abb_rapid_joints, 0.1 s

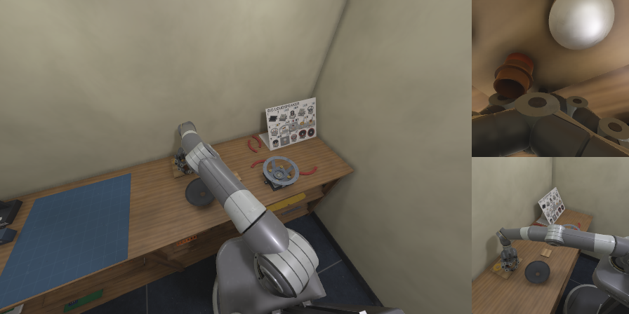R joints -30 79 -28 42 17 98 91, 672 329 31, -33 23 -92, -44 -89 -6, 3, tips 0 -23 166, 30 -54 61, 0 3 173, -30 -55 58. Torso joints 819. Base. Camera 17 141 865, 64 -13 -75, -20 -98 0
MoveAbsJ [-30.3,78.9,-27.6,41.7,17.1,98.0,91.1], vmax, fine, tool0;
g_MoveTo 3.1;
Set_thumb [0.0,-23.2,166.1];
Set_index [30.3,-54.0,61.4];
Set_middle [0.0,3.3,172.5];
Set_ring [-30.3,-55.5,58.4];
Set_torso [818.8];
Set_base [0.0,0.0,0.0];

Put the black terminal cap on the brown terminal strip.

MoveAbsJ [-30.4,78.7,-27.6,41.7,16.9,98.2,91.1], vmax, fine, tool0;
g_MoveTo 0.0;
Set_thumb [0.0,-20.2,164.8];
Set_index [30.3,-53.5,60.6];
Set_middle [0.0,-0.4,170.8];
Set_ring [-30.3,-54.3,58.2];
Set_base [0.1,0.0,0.0];
